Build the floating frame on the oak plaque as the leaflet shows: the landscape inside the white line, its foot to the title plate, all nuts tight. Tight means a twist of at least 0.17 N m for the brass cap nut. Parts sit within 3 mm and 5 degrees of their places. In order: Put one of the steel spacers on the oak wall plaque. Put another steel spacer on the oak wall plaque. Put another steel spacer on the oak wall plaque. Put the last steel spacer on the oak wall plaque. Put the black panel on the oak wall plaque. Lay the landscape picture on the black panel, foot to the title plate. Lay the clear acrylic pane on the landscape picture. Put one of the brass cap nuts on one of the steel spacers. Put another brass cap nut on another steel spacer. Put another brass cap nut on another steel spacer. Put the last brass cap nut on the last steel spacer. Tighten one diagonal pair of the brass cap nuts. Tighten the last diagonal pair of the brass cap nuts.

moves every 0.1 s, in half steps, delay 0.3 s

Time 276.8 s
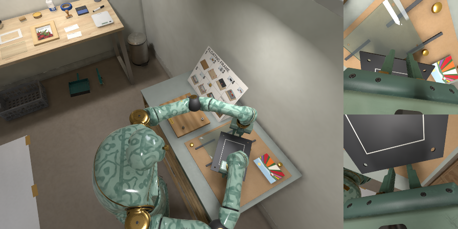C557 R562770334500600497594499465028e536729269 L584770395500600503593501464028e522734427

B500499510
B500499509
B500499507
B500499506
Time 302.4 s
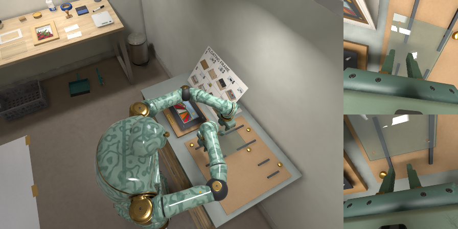C557 R538781379500600500546500411028e537723307 L573777409510599505546500411028e513743452

L573522500502502498500
L549514499
L526504499
hold
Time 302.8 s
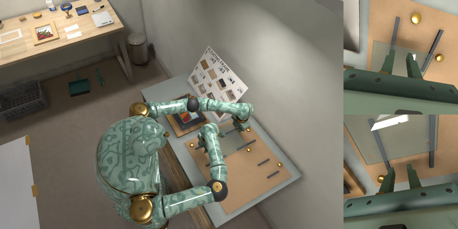C557 R539784379500600500545500411028e538725307 L594783409509599505546500411028e521745433

hold
hold
R502512502 L496514499
R506524501502500500500 L493528497502500498500
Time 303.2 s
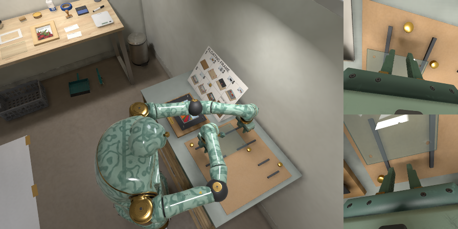C557 R539784379500600500545500411028e537725307 L599784409510599505545500411028e524741424

R507530503 L495536497
R502530502 L495536497500502498500
R500526500 L496530499
R498522500 L498524500
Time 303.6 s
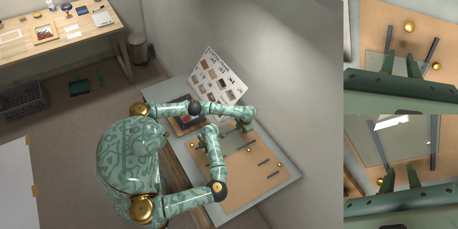C557 R540788379500600500545500411028e538729307 L598789409511599506545500411028e523746426

L500512500
hold
L498498498
hold
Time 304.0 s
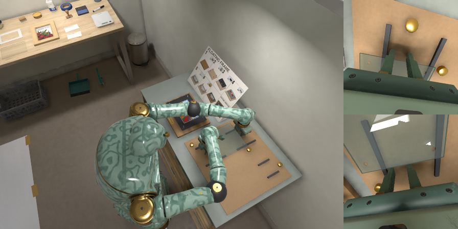C557 R540793379500600500545500411028e538731307 L598794409512599506544500410028e522748426

R500500500
R504500501 L495498497
R507500505 L491498496
R509500506 L489498494
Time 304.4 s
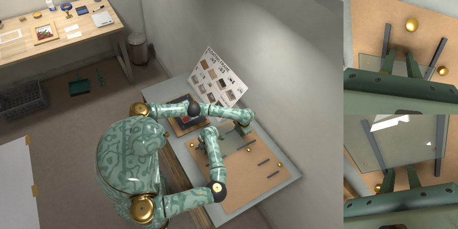C557 R540793379500600501545500411028e538732307 L598794409512599505544500410028e522749426

R513500506 L486500490
L488500490498500502500
R515500503
L492500489
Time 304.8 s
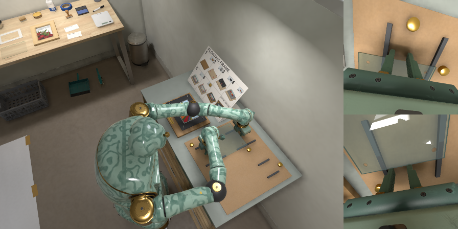C557 R540793380498600500545501411028e537732308 L597794409513599507545500410028e522750428

R513498504 L492498489
R513486502 L491484487
R513472502 L490470488
R508458500 L485460487495500507500
R504452499 L479458486492500512500
